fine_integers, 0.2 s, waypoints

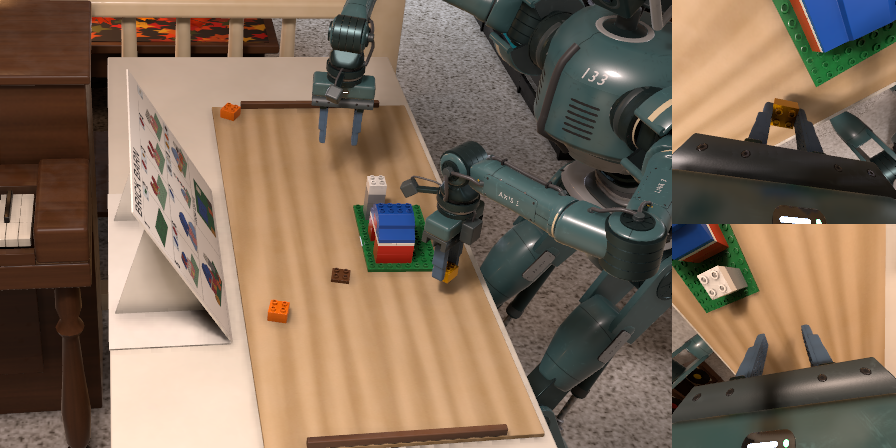R 467 -187 130, 0 1 -100, 91 -41 0, 48. L 410 148 63, -1 0 -100, -88 -47 1, 30. Base. Camera 1249 1351 1189, -37 -72 -59, -91 40 9
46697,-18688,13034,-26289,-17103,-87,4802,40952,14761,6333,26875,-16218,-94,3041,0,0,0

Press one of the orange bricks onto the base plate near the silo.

50599,-30539,11992,-27543,-15087,-120,4838,39968,9711,6045,30373,-7928,-102,0,1,-2,1
